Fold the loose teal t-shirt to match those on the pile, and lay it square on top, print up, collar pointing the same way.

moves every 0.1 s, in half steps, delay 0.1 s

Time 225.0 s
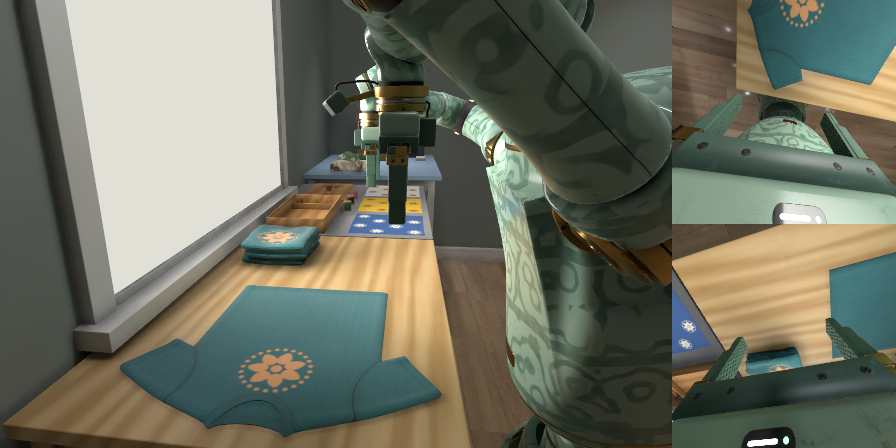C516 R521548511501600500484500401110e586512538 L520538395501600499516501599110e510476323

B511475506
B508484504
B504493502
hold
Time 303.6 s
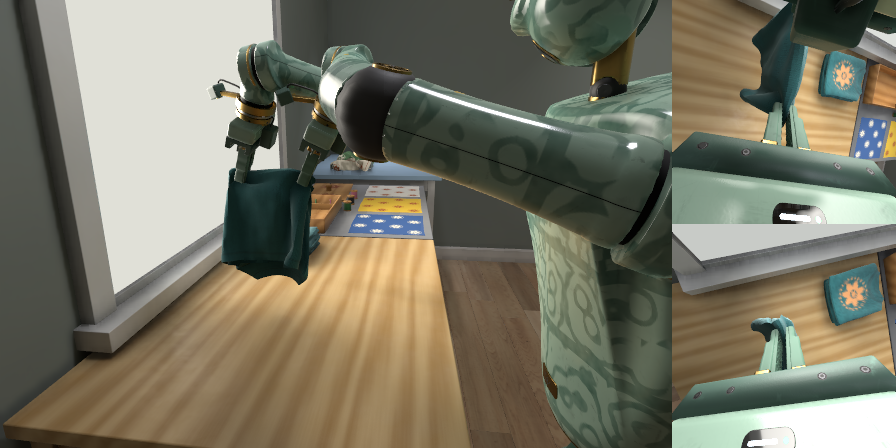C516 R453537458470590532521473594008e529504480 L483537451461586533522474594008e512504362

hold
R500498500
hold
hold
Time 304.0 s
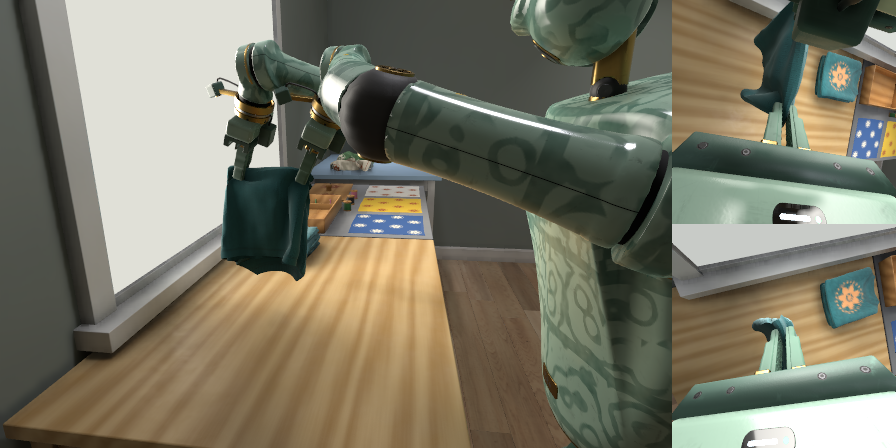C516 R452536460470589533522472594008e529504480 L483537452461585534522473594008e513504364

hold
hold
hold
hold
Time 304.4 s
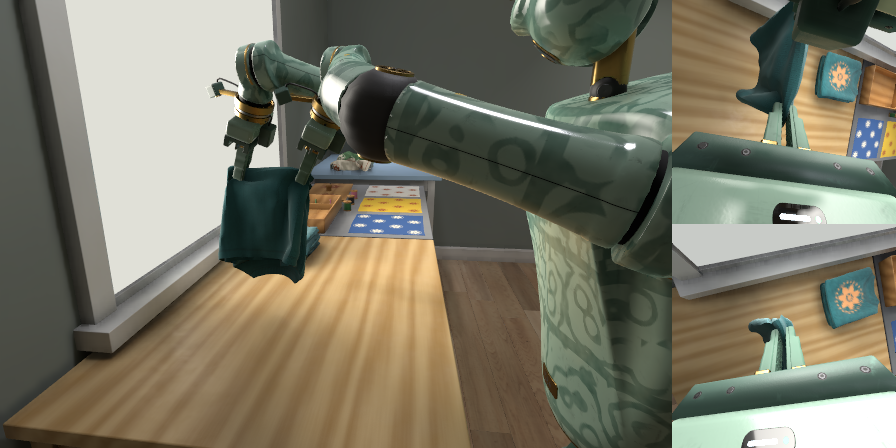C516 R452536460470589533522472594008e529504480 L483537452461585534522473594008e513504363

hold
hold
hold
hold
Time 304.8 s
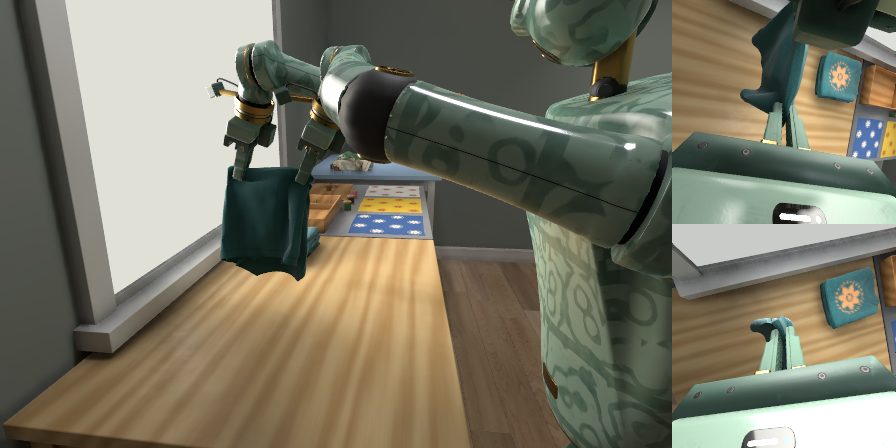C516 R452536460470589533522472594008e529504480 L483537452461585534522473594008e513504363

hold
hold
hold
hold
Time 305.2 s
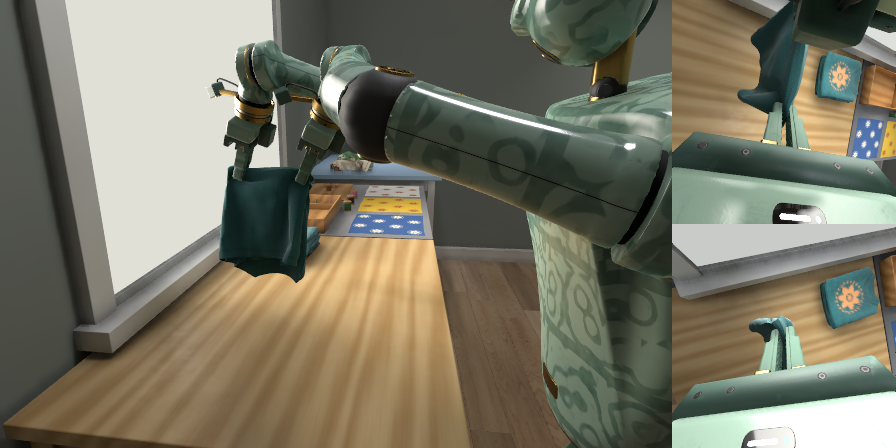C516 R452536460470589533522472594008e529504480 L483537452461585534522473594008e513504363

hold
hold
hold
hold
